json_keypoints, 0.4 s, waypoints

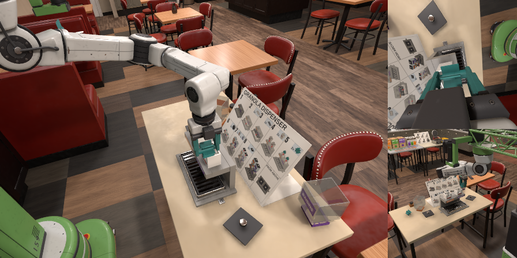R 770 -173 1019, 0 0 -100, -100 2 0, 61. Base. Camera 608 -689 1549, 18 75 -63, 95 -30 -9
{"arm": {"points": [769.1, -172.6, 1138.9, 810.0, -174.0, 1019.1, 729.2, -172.1, 1018.7]}, "base": [0.0, 0.0, 0.000]}

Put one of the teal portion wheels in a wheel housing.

{"arm": {"points": [794.1, -132.3, 1124.8, 829.6, -131.0, 1004.9, 758.5, -132.7, 1004.8]}, "base": [-0.1, 0.3, 0.000]}
